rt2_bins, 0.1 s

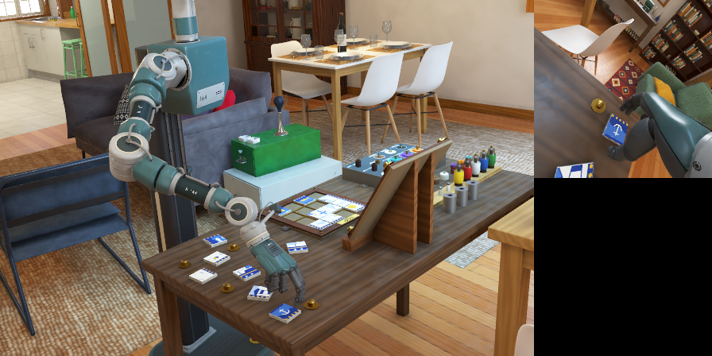R 606 -371 831, 0 0 -100, 99 -12 0, 71, tips 15 4 124, 24 89 126, 7 90 126, -10 40 66, -21 39 59. Base. Camera 1354 -1438 1605, -55 76 -34, 82 56 -7

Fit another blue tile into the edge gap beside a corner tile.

0 128 127 128 128 128 128 67 128 128 128 128 128 128 128 128 128 128 128 128 128 128 128 128 128 128
